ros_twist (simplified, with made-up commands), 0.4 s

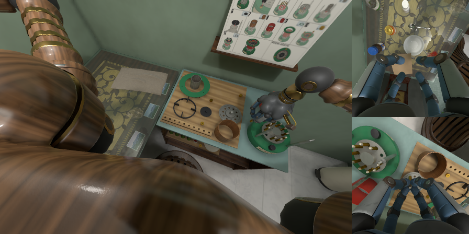R 497 -282 986, 0 1 -100, 32 95 1, 7, tips 0 -14 178, 13 0 179, 0 12 179, -14 -1 179. L -7 733 1210, 0 0 -100, 88 -47 0, 50, tips 0 35 179, 34 0 178, 0 -35 178, -35 0 178. Base. Camera 91 24 1556, 39 16 -91, 37 -93 0

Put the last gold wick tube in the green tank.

right_twist: {linear: {x: 0.039, y: -0.218, z: 0.059}, angular: {x: 0.00, y: -0.01, z: 0.35}}
right_gripper: {position: 0.000}
right_thumb: {thumb_x: 0.000, thumb_y: 0.000, thumb_z: 0.000}
right_index: {index_x: 0.000, index_y: 0.000, index_z: 0.000}
right_middle: {middle_x: 0.000, middle_y: 0.000, middle_z: 0.000}
right_ring: {ring_x: 0.000, ring_y: 0.000, ring_z: 0.000}
left_twist: {linear: {x: 0.000, y: 0.000, z: 0.000}, angular: {x: 0.00, y: 0.00, z: 0.00}}
left_gripper: {position: 0.051}
left_thumb: {thumb_x: 0.000, thumb_y: 0.000, thumb_z: 0.000}
left_index: {index_x: 0.000, index_y: 0.000, index_z: 0.000}
left_middle: {middle_x: 0.000, middle_y: 0.000, middle_z: 0.000}
left_ring: {ring_x: 0.000, ring_y: 0.000, ring_z: 0.000}
cmd_vel: {linear: {x: 0.000, y: 0.000}, angular: {z: 0.000}}
